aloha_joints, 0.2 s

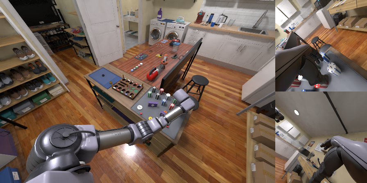R joints -52 31 129 -120 -32 141, 318 -250 190, 88 0 -47, 47 0 88, 96, tips 15 -12 123, 26 105 124, 5 106 125, -16 106 122, -40 102 103. L joints 46 -5 59 -11 -69 13, 719 243 119, -1 0 -100, -99 -17 1, 46, tips 15 -17 124, 23 -78 126, 5 -78 125, -11 -40 66, -27 -38 59. Torso joints 547. Base. Head 59 48. Camera 200 68 759, 34 57 -75, 86 -51 0
[0.805, -0.084, 1.032, -0.196, -1.212, 0.219, 0.48, 0.015, -0.017, 0.124, 0.023, -0.078, 0.126, 0.005, -0.078, 0.125, -0.011, -0.040, 0.066, -0.027, -0.038, 0.059, -0.905, 0.549, 2.253, -2.099, -0.559, 2.465, 1.00, 0.015, -0.012, 0.123, 0.026, 0.105, 0.124, 0.005, 0.106, 0.125, -0.016, 0.106, 0.122, -0.040, 0.102, 0.103, 0.547, 0.000, 0.000, 0.000, 1.034, 0.841]

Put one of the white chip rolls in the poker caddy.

[0.826, -0.109, 0.913, -0.243, -1.116, 0.272, 0.49, 0.015, -0.016, 0.125, 0.023, -0.078, 0.126, 0.005, -0.078, 0.125, -0.011, -0.040, 0.067, -0.027, -0.038, 0.060, -0.906, 0.549, 2.253, -2.100, -0.557, 2.467, 1.00, 0.015, -0.012, 0.123, 0.026, 0.105, 0.124, 0.005, 0.106, 0.125, -0.016, 0.106, 0.122, -0.040, 0.102, 0.103, 0.547, 0.000, 0.000, 0.000, 1.031, 0.841]
